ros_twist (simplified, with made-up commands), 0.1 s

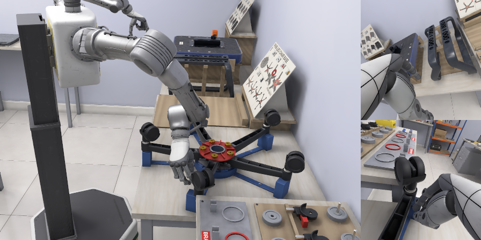R 315 -619 873, 27 -26 -93, -69 -73 0, 0, tips 17 42 134, 26 57 135, 6 55 135, -11 43 71. L 486 520 1093, 0 0 -100, -100 0 0, 53, tips 11 -4 134, 17 -98 136, 7 -47 80, -11 -44 71. Base. Camera -138 -1511 1620, 36 81 -46, 92 -39 4

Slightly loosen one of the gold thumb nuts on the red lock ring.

right_twist: {linear: {x: 0.017, y: -0.015, z: 0.001}, angular: {x: 0.00, y: 0.00, z: 0.00}}
right_gripper: {position: 0.000}
right_thumb: {thumb_x: -0.002, thumb_y: 0.018, thumb_z: 0.000}
right_index: {index_x: 0.000, index_y: 0.000, index_z: 0.000}
right_middle: {middle_x: 0.000, middle_y: 0.000, middle_z: 0.000}
right_ring: {ring_x: 0.000, ring_y: 0.000, ring_z: 0.000}
left_twist: {linear: {x: 0.000, y: 0.000, z: 0.000}, angular: {x: 0.00, y: 0.00, z: 0.00}}
left_gripper: {position: 0.053}
left_thumb: {thumb_x: 0.000, thumb_y: 0.000, thumb_z: 0.000}
left_index: {index_x: 0.000, index_y: 0.000, index_z: 0.000}
left_middle: {middle_x: 0.000, middle_y: 0.000, middle_z: 0.000}
left_ring: {ring_x: 0.000, ring_y: 0.000, ring_z: 0.000}
cmd_vel: {linear: {x: 0.000, y: 0.000}, angular: {z: 0.00}}
